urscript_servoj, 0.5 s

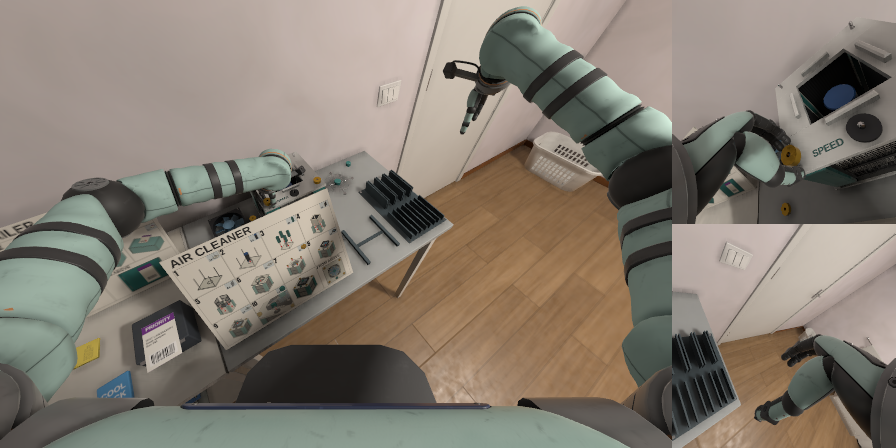R joints 75 53 -49 73 86 -110 96, 620 -322 406, -3 0 -100, 84 -54 -3, 69, tips 12 -2 104, 18 80 105, 3 80 105. L joints 69 39 -77 80 78 -107 145, 561 207 189, 0 0 -100, -62 -78 0, 34, tips 12 -16 104, 18 -62 105, 3 -63 105. Torso joints 385. Base. Head 0 52. Camera 78 0 705, 61 0 -79, 0 -100 0
servoj([1.3018, 0.9330, -0.8509, 1.2738, 1.4943, -1.9209, 1.6714]) # right
rq_move(38) # right
set_thumb([0.012, -0.002, 0.104]) # right
set_index([0.018, 0.080, 0.105]) # right
set_middle([0.003, 0.080, 0.105]) # right
servoj([1.2012, 0.6838, -1.3478, 1.3963, 1.3565, -1.8736, 2.5368]) # left
rq_move(147) # left
set_thumb([0.012, -0.016, 0.104]) # left
set_index([0.018, -0.062, 0.105]) # left
set_middle([0.003, -0.063, 0.105]) # left
set_torso([0.385])
set_base([0.000, 0.000, 0.0000])
set_head([-0.0007, 0.8994])

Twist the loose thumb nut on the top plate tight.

rq_move(196) # left
set_thumb([0.013, -0.024, 0.104]) # left
set_index([0.018, -0.054, 0.105]) # left
set_middle([0.003, -0.055, 0.105]) # left
set_head([-0.0012, 0.8975])
